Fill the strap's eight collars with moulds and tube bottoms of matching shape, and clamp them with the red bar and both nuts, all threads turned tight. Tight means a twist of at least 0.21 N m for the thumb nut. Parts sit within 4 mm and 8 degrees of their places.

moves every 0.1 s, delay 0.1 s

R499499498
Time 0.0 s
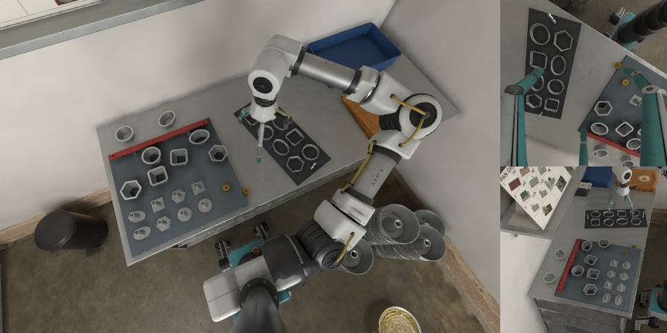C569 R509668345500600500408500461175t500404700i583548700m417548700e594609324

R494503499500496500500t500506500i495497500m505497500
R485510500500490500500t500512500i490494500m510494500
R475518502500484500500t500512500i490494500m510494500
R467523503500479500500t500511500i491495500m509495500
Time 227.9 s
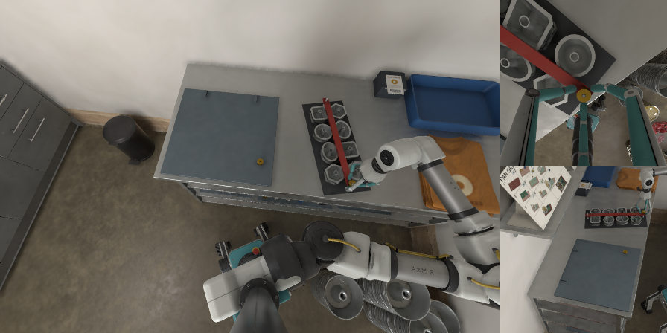C569 R603711314500600500533500406034t500477699i521511700m480512699e637638231

R499499499500422500500e502513501
R499499500500422500500
R499499499500423500500e502512499
R500499499500423500500
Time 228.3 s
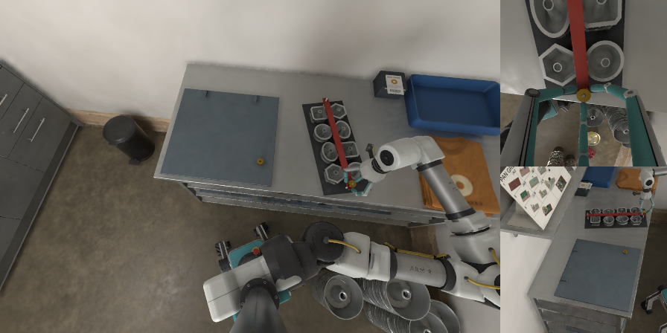C569 R603711314500600500592500461035t500476700i521511700m479512699e638641231

R500499499500423500500e501512500
R499499499500422500500
R499498499500422500500e501511501
R499498499500422500500
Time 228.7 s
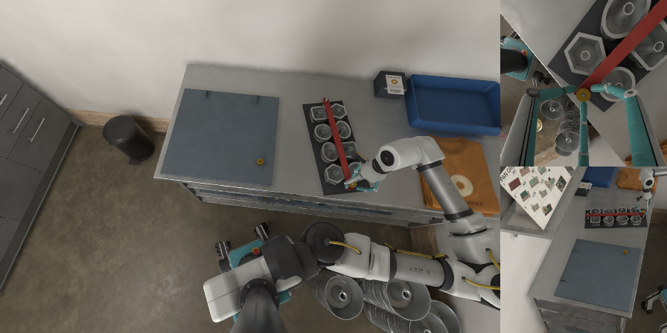C569 R603711313500600500591500541035t500476700i521511700m479512699e638644231

R499498499500423500500t500503500i497499500m502499500e501510501
R499499499500423500500t500505500i495498500m504498500
R499499500500426500500t500505500i495498500e501509501
R499499500500445500500t500504500i496498500m504498500
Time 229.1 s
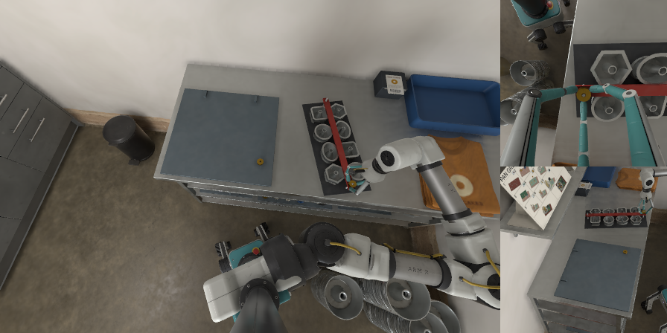C569 R603711313500600500532500595028t500480700i517510700m482510699e638647232

R499499500500472500500t500502499i497497498
R499499499500510500500t500508497i491492496m508495497
R499499499500541500500t500513496i486489494m514492495e500497499
R499498499500563500500t500510497i489491496m510494496
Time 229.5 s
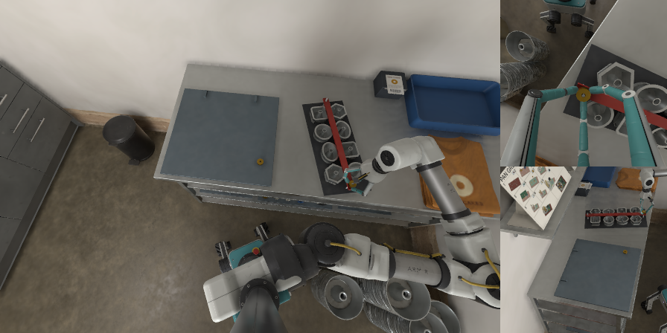C569 R603711313500600500506500600024t500482699i516510699m484510699e638648232

R499498499500573500500e500496498
R499498499500577500500m508493497
R499498499500578500500m508492497e499494498
R499498499500578500500
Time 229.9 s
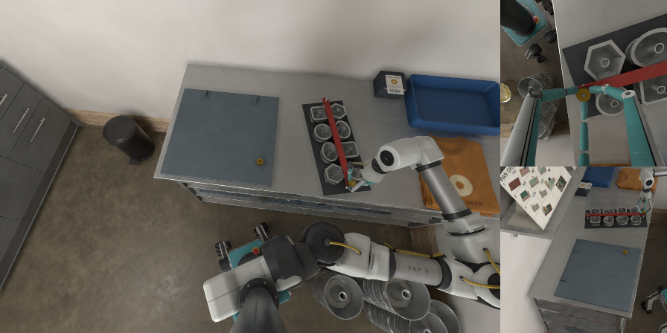C569 R603711313500600500573500569024t500482699i516509699m485510699e638646232

R499498499500578500500e499494498
R499498499500578500500
R499498500500579500500e499492499
R499498500500579500500
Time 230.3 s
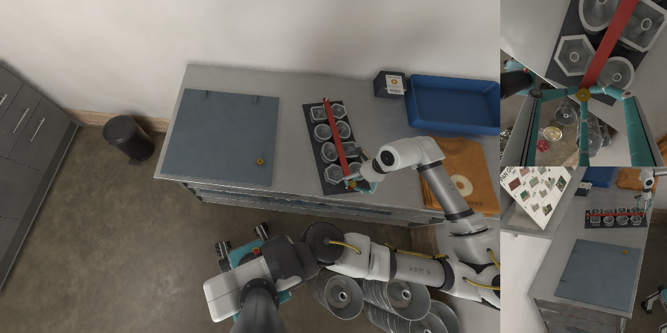C569 R603711313500600500600500493024t500482699i516509699m485510699e638643231

R499499500500579499500e500491498
R499499500500578499500
R499499500500578499500i489493496m508491496e499490500
R499498500500578500500
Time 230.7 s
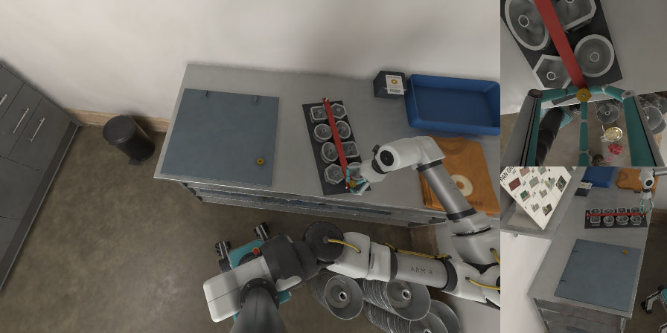C569 R603711313500600500561500421024t500482699i515509699m485510699e637640231

R499498499501579500500e498492497
R499498499500579500500t500510497i488491496m511490496
R499499499500579500500t500509497i490491496m509492496e498490499
R499499500500578500500
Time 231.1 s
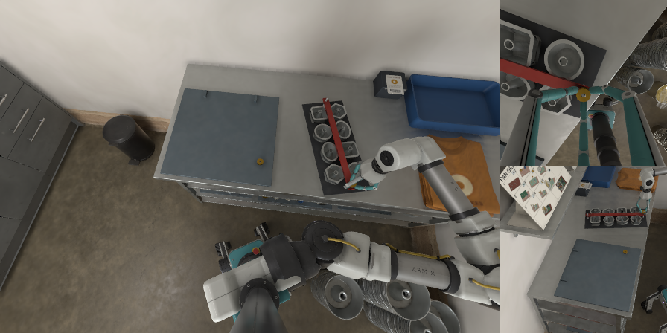C569 R603711313500600500482500402023t500482699i515510699m484509699e637637231

R499498500500578500500e498488500
R500498500500578500500
R500498500500579500500e498489500
R500499499500579500500t500511497i487490495m510489496
